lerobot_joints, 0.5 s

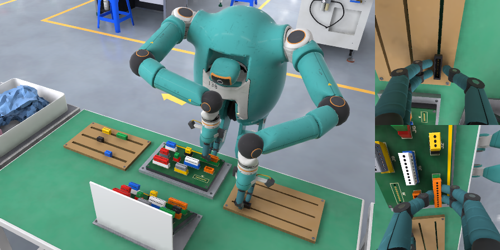R joints 94 23 -79 87 88 -83 -97, 408 60 62, -7 1 -100, -100 -1 7, 9, tips 0 -13 145, 12 13 146, -12 13 146. L joints 73 51 -62 81 -101 87 43, 530 230 31, -4 0 -100, 100 0 -4, 19, tips 0 19 145, 12 -18 146, -12 -16 147. Torso joints 468. Base. Camera 1302 400 880, -73 -35 -58, -44 90 2
{"right_j1.pos": 93.6, "right_j2.pos": 22.7, "right_j3.pos": -79.1, "right_j4.pos": 86.9, "right_j5.pos": 87.5, "right_j6.pos": -82.9, "right_j7.pos": -97.4, "right_grip.pos": 7, "right_thumb_x.pos": 0.0, "right_thumb_y.pos": -13.4, "right_thumb_z.pos": 144.7, "right_index_x.pos": 11.5, "right_index_y.pos": 13.0, "right_index_z.pos": 146.3, "right_middle_x.pos": -11.5, "right_middle_y.pos": 12.6, "right_middle_z.pos": 146.4, "left_j1.pos": 73.3, "left_j2.pos": 51.2, "left_j3.pos": -62.1, "left_j4.pos": 80.5, "left_j5.pos": -100.9, "left_j6.pos": 86.6, "left_j7.pos": 42.8, "left_grip.pos": 15, "left_thumb_x.pos": 0.0, "left_thumb_y.pos": 18.6, "left_thumb_z.pos": 145.2, "left_index_x.pos": 11.5, "left_index_y.pos": -17.6, "left_index_z.pos": 146.3, "left_middle_x.pos": -11.5, "left_middle_y.pos": -16.4, "left_middle_z.pos": 146.6, "t1.pos": 467.6, "forward.pos": 0.0, "left.pos": 0.0, "turn_left.pos": 0.0}

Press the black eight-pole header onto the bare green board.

{"right_j1.pos": 93.0, "right_j2.pos": 22.5, "right_j3.pos": -79.8, "right_j4.pos": 86.8, "right_j5.pos": 86.7, "right_j6.pos": -82.3, "right_j7.pos": -97.3, "right_grip.pos": 0, "right_thumb_x.pos": 0.0, "right_thumb_y.pos": 1.9, "right_thumb_z.pos": 137.7, "right_index_x.pos": 11.5, "right_index_y.pos": 0.8, "right_index_z.pos": 141.8, "right_middle_x.pos": -11.5, "right_middle_y.pos": -1.4, "right_middle_z.pos": 140.8, "left_j1.pos": 73.5, "left_j2.pos": 51.4, "left_j3.pos": -62.0, "left_j4.pos": 80.5, "left_j5.pos": -100.9, "left_j6.pos": 86.7, "left_j7.pos": 42.8, "left_grip.pos": 0, "left_thumb_x.pos": 0.0, "left_thumb_y.pos": 3.2, "left_thumb_z.pos": 140.8, "left_index_x.pos": 11.5, "left_index_y.pos": -5.8, "left_index_z.pos": 143.9, "left_middle_x.pos": -11.5, "left_middle_y.pos": -3.6, "left_middle_z.pos": 143.4, "t1.pos": 466.5, "forward.pos": 0.0, "left.pos": 0.0, "turn_left.pos": 0.0}
